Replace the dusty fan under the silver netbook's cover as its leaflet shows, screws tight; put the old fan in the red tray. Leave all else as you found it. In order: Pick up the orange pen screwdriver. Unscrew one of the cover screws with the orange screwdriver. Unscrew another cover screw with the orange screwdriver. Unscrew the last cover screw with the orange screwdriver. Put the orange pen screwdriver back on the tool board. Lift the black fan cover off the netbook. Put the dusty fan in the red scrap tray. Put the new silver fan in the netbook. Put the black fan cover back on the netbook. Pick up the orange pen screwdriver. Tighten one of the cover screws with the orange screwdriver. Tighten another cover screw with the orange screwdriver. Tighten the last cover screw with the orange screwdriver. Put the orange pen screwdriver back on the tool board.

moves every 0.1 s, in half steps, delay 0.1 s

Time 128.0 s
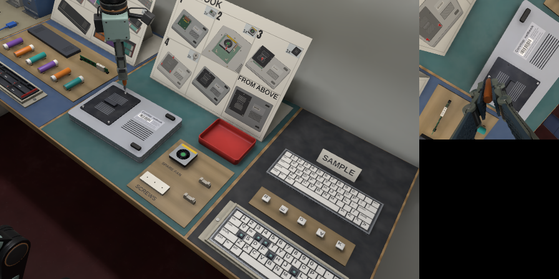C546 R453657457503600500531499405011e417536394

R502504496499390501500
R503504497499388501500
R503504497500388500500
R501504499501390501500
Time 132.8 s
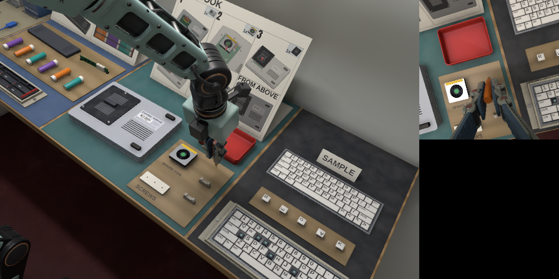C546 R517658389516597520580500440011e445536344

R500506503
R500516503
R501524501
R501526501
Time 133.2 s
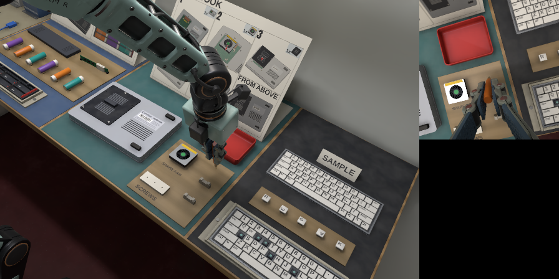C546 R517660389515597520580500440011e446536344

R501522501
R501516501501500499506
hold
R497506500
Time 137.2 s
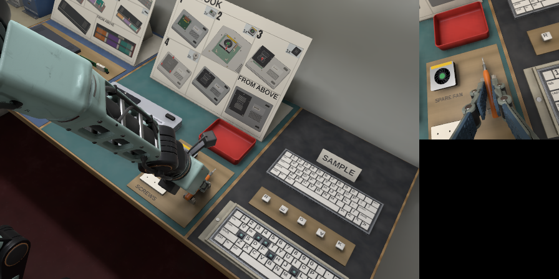C546 R509675379531586541580500440014e448544316

R499474501500502503500
R493452507500506503500
R482438519498512504510
R460452542497526511500
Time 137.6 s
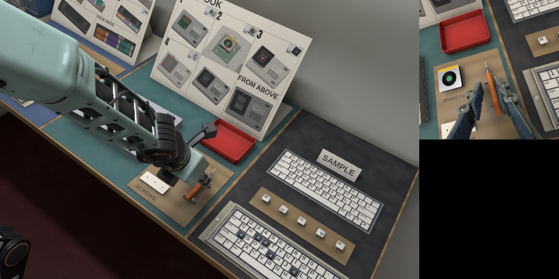C546 R508667380531586540578501437028e445540317

R439478564497540517500
R436494570497544517500
R438496563497542517500e454464630
R438496563497542517500e449474621
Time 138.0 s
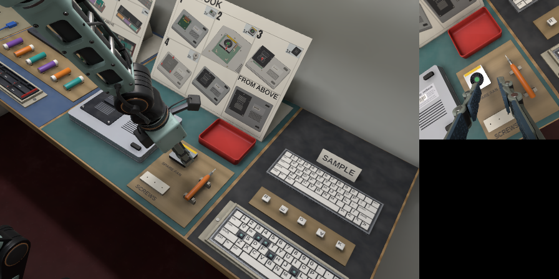C546 R496663393531591529557507418036e436527341

R441496563495542515500e445484611
R437498567494542517500e442490602
R432498571495546518500
R429498574495548518500
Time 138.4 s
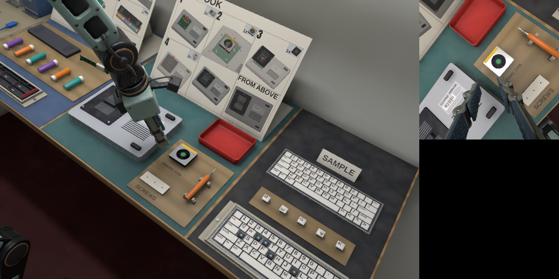C546 R482662407526595518527510404036e424523365

R426498576495548518500
R426498576498548518500
R428498575498548518500
R429498574495548518500
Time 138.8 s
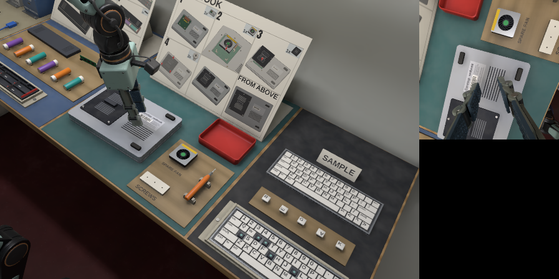C546 R466661423517598508489510401036e412524382

R428498575495548518500
R429500571498544518500
R435502565499542517500
R451508550498532513500
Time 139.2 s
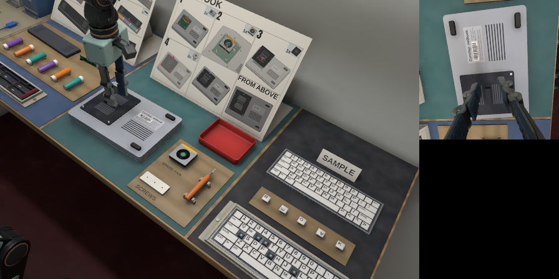C546 R451661439505600501454503411036e404529394

R473518527500518508500
R491518511
R500510503
R500502500
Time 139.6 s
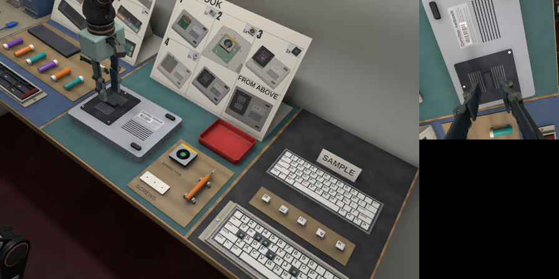C546 R446664445500600500444500417036e403533399

R500500497500500500500
hold
R500504500500500500490
R501510501
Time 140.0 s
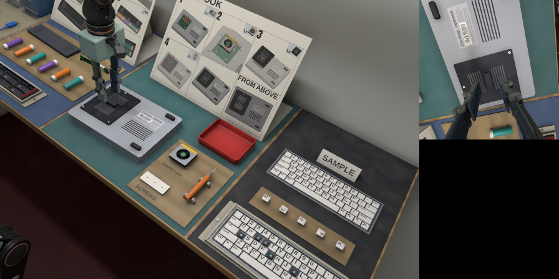C546 R446664445500600500444500417036e403533399

R501518501
R500528500
R500530500
R501524499
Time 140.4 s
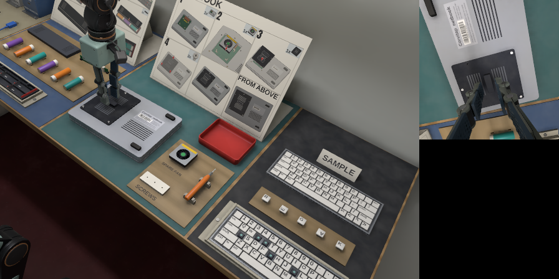C546 R446669445500600500444500417026e404535401

R501514499
hold
hold
R499500501500500500481
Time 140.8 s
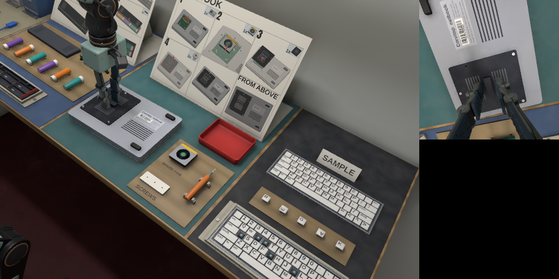C546 R446671445500600500444500417026e405537402

hold
R500500500
hold
hold
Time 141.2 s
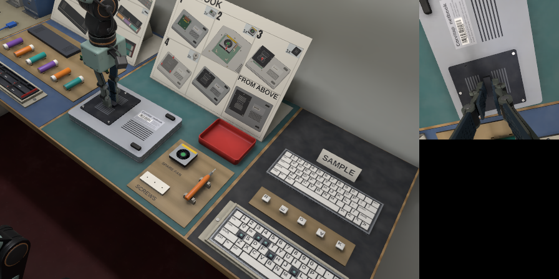C546 R446671445500600500444500417013e405537402

R500498500
R500494500
R500492500
R500490500
R500490500
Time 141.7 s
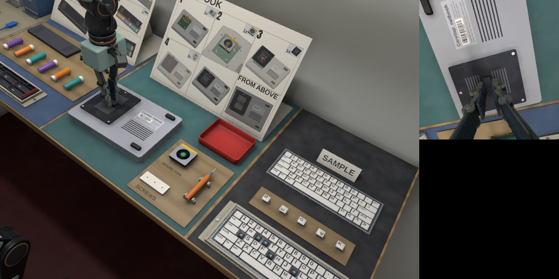C546 R446671445500600500444500417013e405536402

R500490500
R500492500
hold
hold
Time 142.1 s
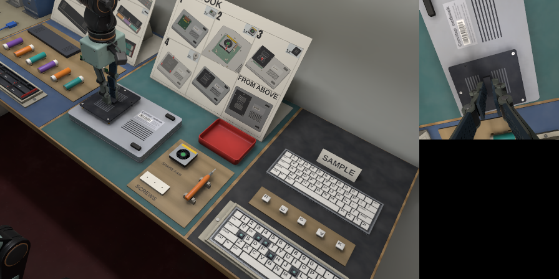C546 R446668445500600500444500417013e404535401

hold
R501490499500498500500
R504480496500492500500
R518482487500468500500
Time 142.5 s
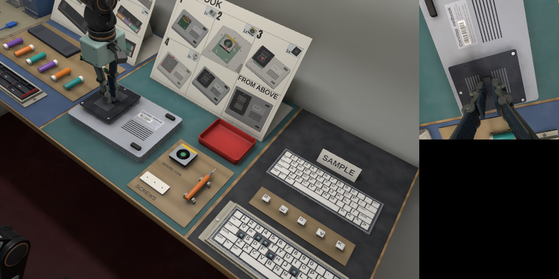C546 R446667445500600500445500416013e404535400

R531490477500444500500
R538496470501432501500
R541498468501428501500
R541500468500428500500
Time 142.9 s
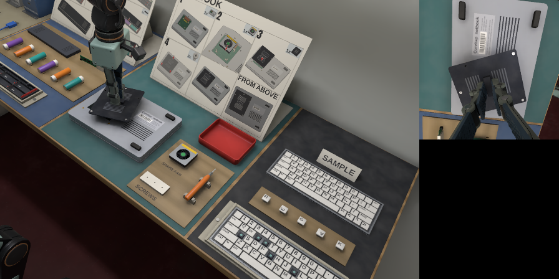C546 R453665439500600500484500401013e410532395

R539500469500428500500
R541500470500426500500
R542500469500426500500
R539500469500428500500
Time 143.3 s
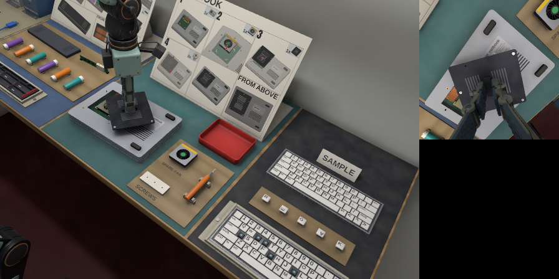C546 R462665432500600500539500408013e418532389

R539500469500428500500
R535508473500438500500
R528518480500452500500
R513522491500474500500
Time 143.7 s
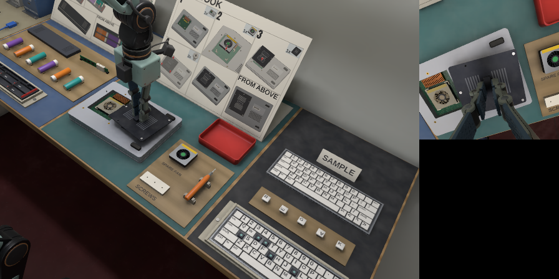C546 R470666426500600500578500438013e427533383

R503524497500492500500
R500520500
R500514500500500500500
hold
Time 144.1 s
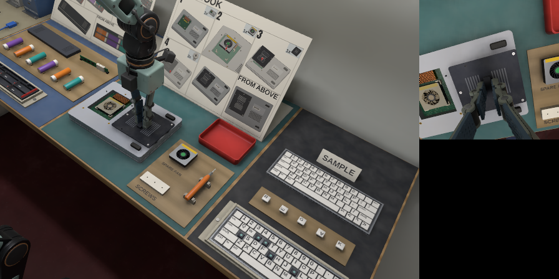C546 R471671425500600500583500444013e430536383

hold
hold
hold
R500500500500500500513
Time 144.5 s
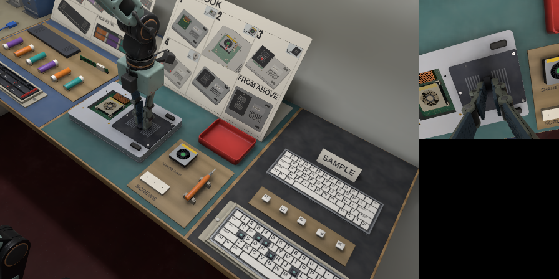C546 R471671425500600500583500444013e430536383

hold
hold
hold
R500494500
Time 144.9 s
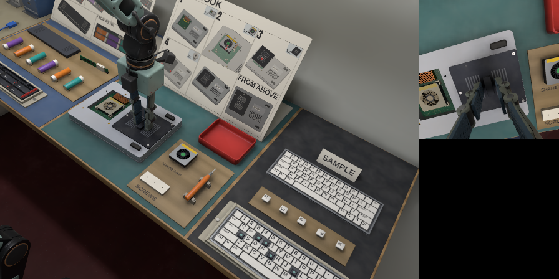C546 R471671425500600500583500444026e430536383

R500484500
R491470505
R478458515
R458462531500500500530
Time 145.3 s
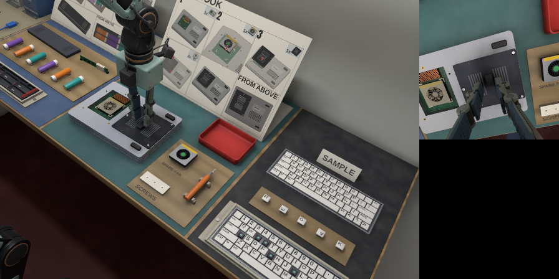C546 R470667426500600500583500444026e429534382

R436480546
R423496555
R420500558
R432506550
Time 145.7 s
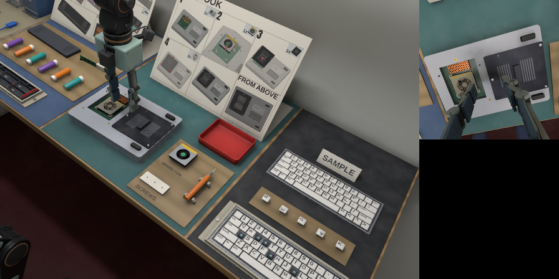C546 R455663437500600500583500444056e421531385

R448516538
R468524524
R487528509
R499522501
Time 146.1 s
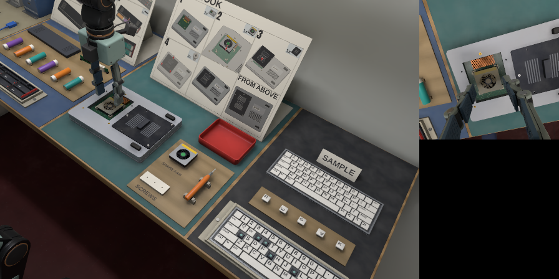C546 R445667444500600500583500444056e416532391

hold
hold
hold
R500508500
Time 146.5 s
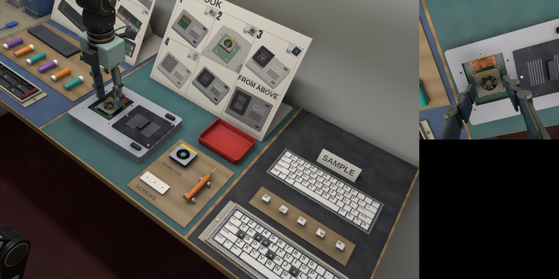C546 R445668444500600500583500444056e417533392

R499518501
R499520501
R500516500
R500514500
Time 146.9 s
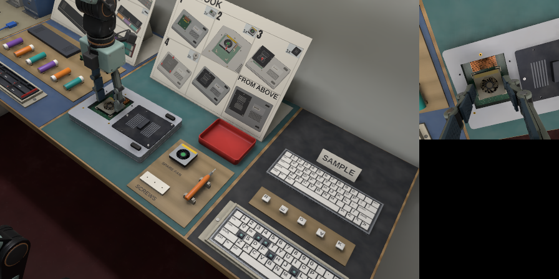C546 R445672444500600500583500444056e417535394

R500512500
R500508500
hold
hold
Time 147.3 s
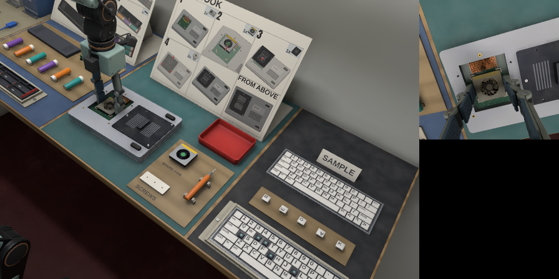C546 R445674444500600500583500444056e418536395

hold
R500498500500500500491
hold
R500500500
hold
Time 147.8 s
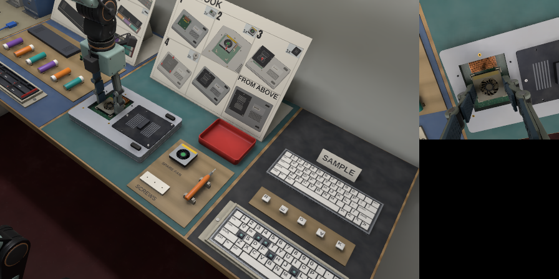C546 R445674444500600500583500444053e418536395

R500496500
R500490500
R500478500
R500464500
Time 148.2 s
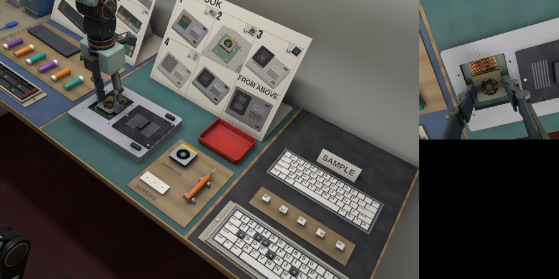C546 R445672444500600500583500444053e418536394

R514454495
R542452486
R569466477
R589486472499502501500
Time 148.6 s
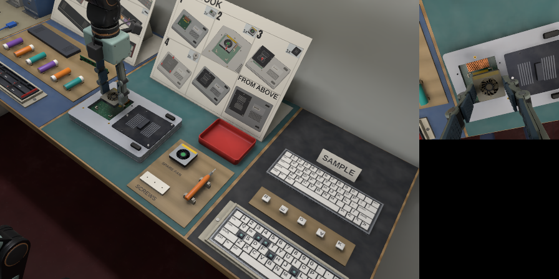C546 R451663442500600500583500444053e417532390

R596500471
R597502470500502500500e550522481
R596500468e549522479
R599500468501502499500e546524482
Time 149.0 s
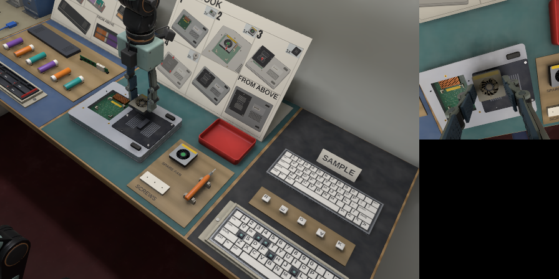C546 R472662435499600500582500443053e427535385

R597500470e545528483
R596500468500502497500
R599500468
R597500470500502500500
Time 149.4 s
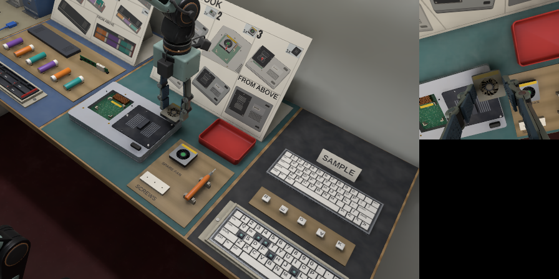C546 R494662428500600500581500442053e437541382

R597502470500502500500
R599502468
R592504470500502497500
R583508472
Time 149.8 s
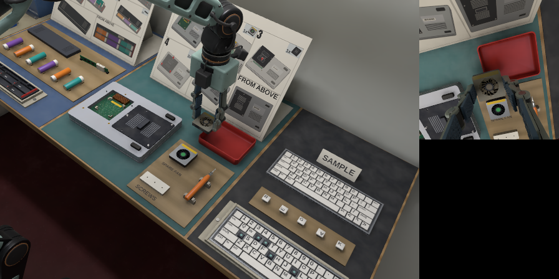C546 R515662421499600500581501441053e448552379

R562514481
R534522490
R510520499
hold
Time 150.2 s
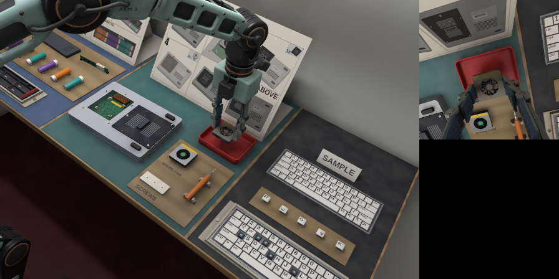C546 R526666418499600500580500440053e455563378

hold
R499500499
hold
R501506501
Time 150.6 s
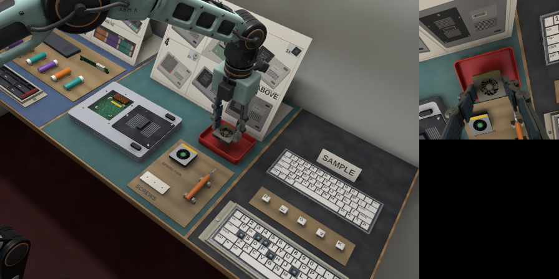C546 R526666418500600500580500440053e455563378

R503514503
R505526506
R508536509
R507538507
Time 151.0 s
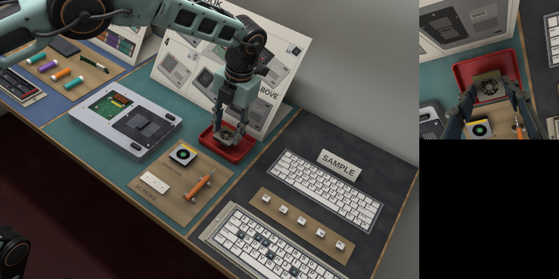C546 R527670418500600500580500440053e456566378

R504528504
R503518503
R501514501
R500512500
